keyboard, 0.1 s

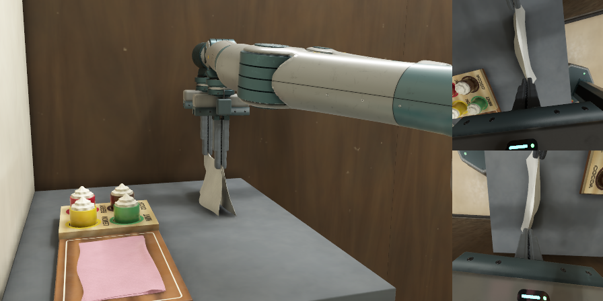R -51 243 1319, -1 100 0, -98 -1 -20, 2. L -12 243 1143, 0 100 0, 98 0 20, 2. Base. Camera 368, 0 18 98, 100 -1 0

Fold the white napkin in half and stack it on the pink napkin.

R> a1 r4 s22 k1 j1 L> r4 s21 k1 j1 z3
